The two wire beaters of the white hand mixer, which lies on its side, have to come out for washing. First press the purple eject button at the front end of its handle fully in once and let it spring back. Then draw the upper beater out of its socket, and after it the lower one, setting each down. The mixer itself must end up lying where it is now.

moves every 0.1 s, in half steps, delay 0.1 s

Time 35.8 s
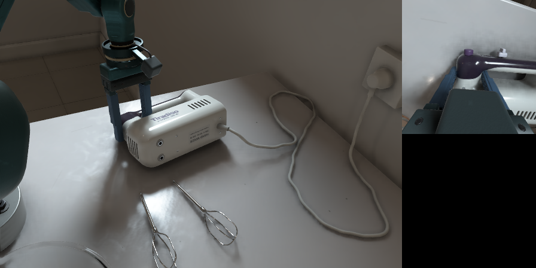C539 R479626403511598486580500560050

R495500496500500500494
R488500493
R476500488
R464500484
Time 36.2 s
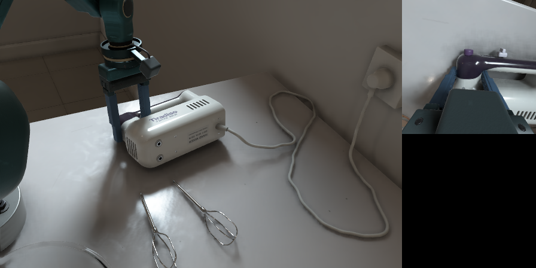C539 R478626402511598486580500560049

R458498482
R455498479
R457498480
R464498484
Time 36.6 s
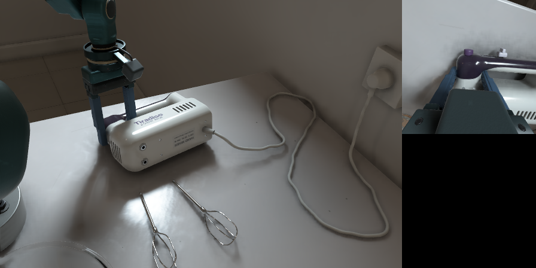C539 R471626399511598486580500560049

R474498487
R487498494
hold
hold
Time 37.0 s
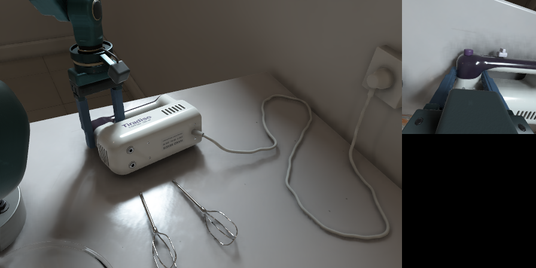C539 R467626397511599486580500560049

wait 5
R500498500
hold
hold
R500498500500500500530
hold
hold
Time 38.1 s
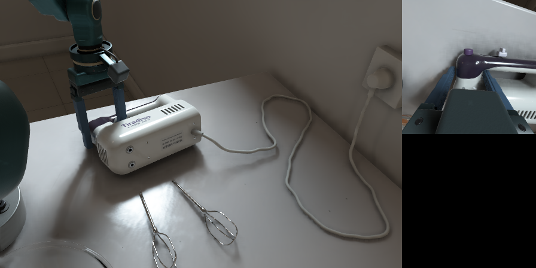C539 R467626397511599487580500560074

hold
R499490502
R497474503
R495454506
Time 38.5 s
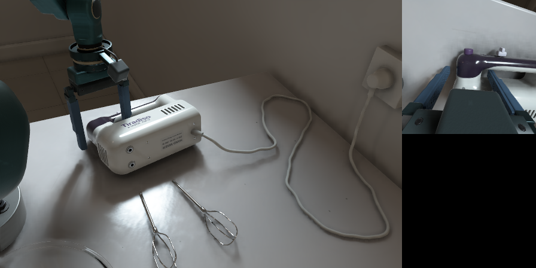C539 R467625397511599486580500560079

R494440508
R494430508
R495422506
R496412505
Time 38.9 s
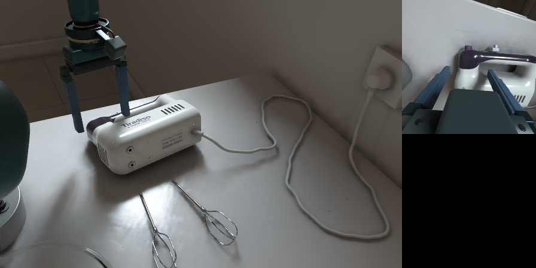C539 R466615399511599487580499560079

R499400502
R500400500
R500412500
R498436499
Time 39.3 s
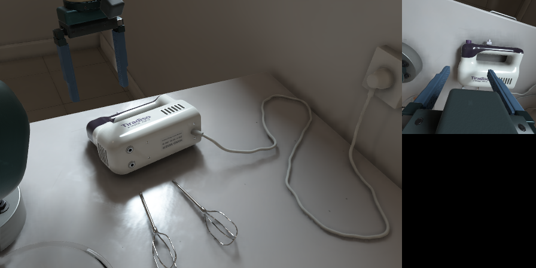C539 R466598399511599487580499560079

R500464500
hold
hold
hold
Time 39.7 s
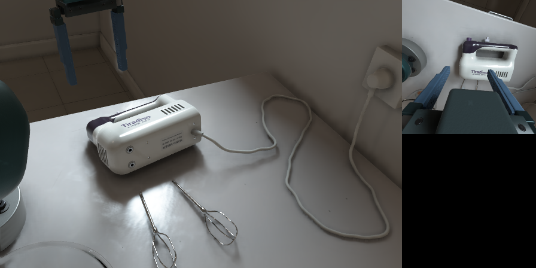C539 R466592399511599487580500560079

hold
hold
R500502500
hold
R500502500
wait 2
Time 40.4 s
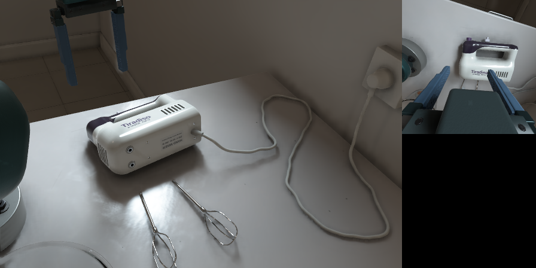C539 R466592399511599487580500560079

hold
hold
hold
hold
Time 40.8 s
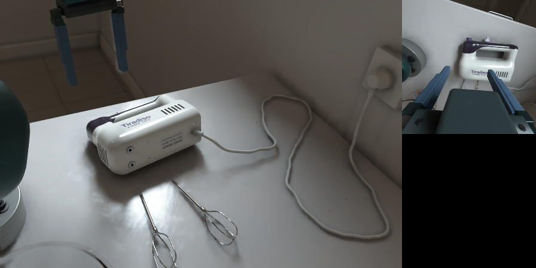C539 R466592399511599486580500560079

hold
